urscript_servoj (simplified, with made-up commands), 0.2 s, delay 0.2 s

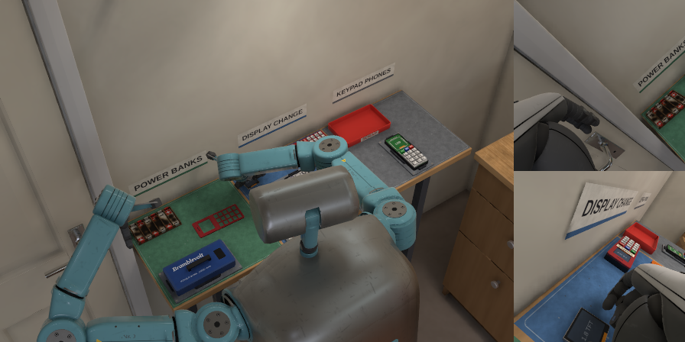R joints 88 13 -94 72 50 -105 147, 600 -162 13, 24 1 -97, 9 -100 2, 28, tips 16 18 107, 16 77 107, 6 43 74. L joints 121 69 -67 123 91 -101 52, 413 299 324, 0 0 -100, -100 0 0, 96, tips 15 12 123, 21 -106 124, 4 -106 125. Torso joints 285. Base. Camera -582 491 1551, 58 -33 -74, -53 -84 -4
right: servoj([1.5308, 0.2328, -1.6403, 1.2532, 0.8752, -1.8342, 2.5681])
right: rq_move(182)
right: set_thumb([0.016, 0.018, 0.107])
right: set_index([0.016, 0.077, 0.107])
right: set_middle([0.006, 0.043, 0.074])
left: servoj([2.1042, 1.2119, -1.1665, 2.1439, 1.5835, -1.7561, 0.9152])
left: rq_move(0)
left: set_thumb([0.015, 0.012, 0.123])
left: set_index([0.021, -0.106, 0.124])
left: set_middle([0.004, -0.106, 0.125])
set_torso([0.285])
set_base([0.000, 0.000, 0.0000])

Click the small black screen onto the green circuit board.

right: servoj([1.5153, 0.2320, -1.6497, 1.2486, 0.8560, -1.8139, 2.5722])
right: rq_move(181)
right: set_thumb([0.017, 0.017, 0.107])
